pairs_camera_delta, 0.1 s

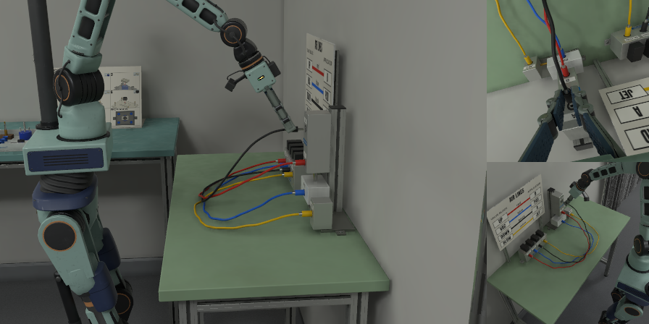R 119 -103 1537, 51 81 28, -7 -29 95, 15. Base. Camera 1469, -1 -96 -29

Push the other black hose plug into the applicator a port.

position x=+6 y=+0 z=+0 rotation rx=-0.1 ry=+0.1 rz=+0.0 grip=-15 | base forward=+0 left=+0 turn_left=+0.0
